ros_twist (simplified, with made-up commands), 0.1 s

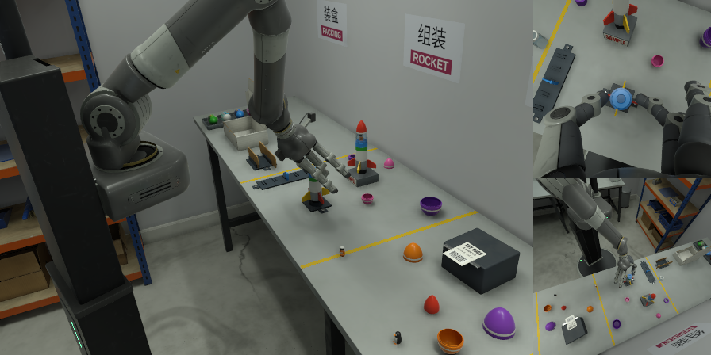R 585 -11 121, 50 -3 -87, -3 -100 1, 46, tips 0 -36 175, 30 108 170, 0 33 178, -30 110 169. Camera -237 -929 742, 51 73 -46, 78 -61 -10

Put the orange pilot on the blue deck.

twist: {linear: {x: 0.000, y: 0.000, z: 0.050}, angular: {x: 0.00, y: 0.00, z: 0.00}}
gripper: {position: 0.038}
thumb: {thumb_x: 0.000, thumb_y: 0.035, thumb_z: -0.002}
index: {index_x: 0.000, index_y: 0.040, index_z: -0.032}
middle: {middle_x: 0.000, middle_y: -0.038, middle_z: 0.000}
ring: {ring_x: 0.000, ring_y: 0.032, ring_z: -0.028}
